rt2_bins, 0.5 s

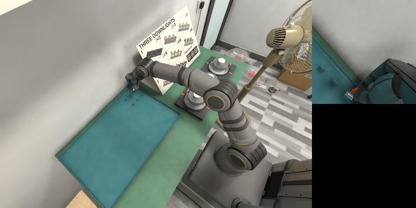R 659 -13 58, 0 0 -100, 100 4 0, 0, tips 13 33 104, 14 47 105, 5 37 58. Base. Camera 238 287 688, 34 -38 -86, -80 -60 -5

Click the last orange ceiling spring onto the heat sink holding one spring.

0 128 128 140 128 128 128 255 128 128 128 128 128 128 128 128 126 128 128 128
